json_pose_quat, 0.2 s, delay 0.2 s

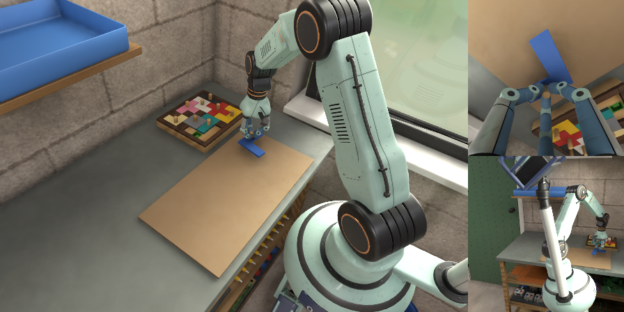R -321 -418 66, 0 0 -100, 27 -96 0, 8, tips 0 -11 146, 11 6 146, -11 6 146. Base. Camera 430 -88 737, -64 -33 -69, -51 86 7
{"arm": {"position": [-0.321, -0.418, 0.066], "rotation": [0.001, -0.991, -0.137, -0.001], "gripper": 0.008, "thumb": [0.000, -0.011, 0.146], "index": [0.011, 0.006, 0.146], "middle": [-0.011, 0.006, 0.146]}, "base": [0.000, 0.000, 0.000]}

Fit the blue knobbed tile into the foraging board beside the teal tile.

{"arm": {"position": [-0.304, -0.457, 0.075], "rotation": [0.000, -0.934, -0.358, -0.001], "gripper": 0.000, "thumb": [0.000, 0.004, 0.138], "index": [-0.008, -0.005, 0.133], "middle": [0.008, -0.005, 0.133]}}
